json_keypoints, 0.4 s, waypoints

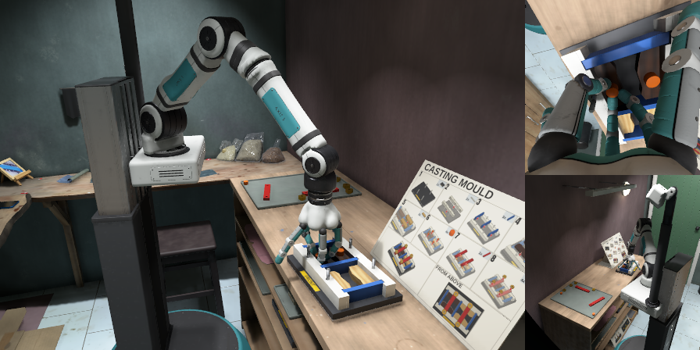R 485 -366 58, 0 0 -100, 55 -84 0, 17, tips 0 -17 146, 109 -35 133, 9 13 147, -9 13 147, -106 -35 135. Base. Camera 295 -1234 584, 6 94 -33, 100 -7 -3
{"arm": {"points": [485.0, -365.8, 177.5, 475.3, -350.4, 57.5, 495.6, -381.5, 57.6], "thumb": [0.0, -17.4, 146.4], "index": [109.1, -35.4, 132.7], "middle": [9.5, 13.1, 146.7], "ring": [-9.2, 13.2, 147.0], "little": [-105.8, -34.7, 134.5]}, "base": [0.0, 0.0, 0.000]}

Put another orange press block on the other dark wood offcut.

{"arm": {"points": [485.1, -365.8, 177.3, 474.5, -349.1, 57.2, 496.6, -383.0, 57.4], "thumb": [0.0, -19.3, 146.6], "index": [109.9, -35.5, 132.2], "middle": [10.8, 14.2, 146.8], "ring": [-10.4, 15.2, 147.1], "little": [-105.5, -34.5, 134.7]}, "base": [0.1, 0.0, 0.000]}
